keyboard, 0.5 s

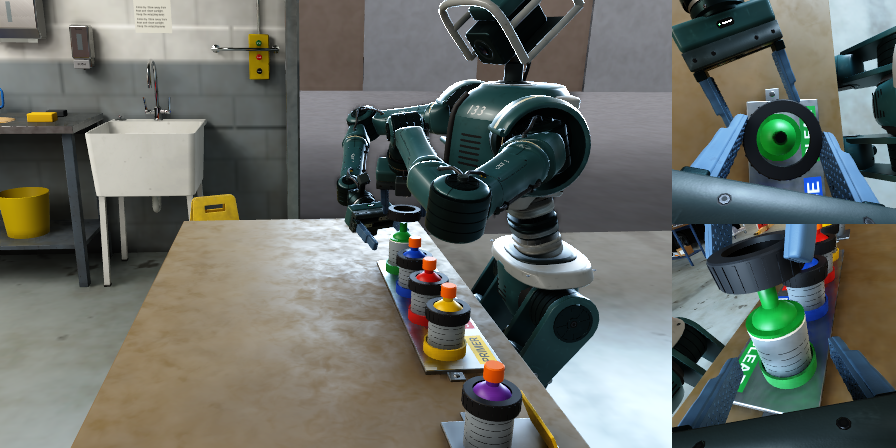R 127 428 1285, 43 33 -84, -89 -1 -46, 82. L 148 344 1247, 8 87 49, 99 0 -17, 67. Base. Camera 490, 0 29 96, 100 -1 0

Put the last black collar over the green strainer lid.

R> d4 f3 s8 L> f2 x10
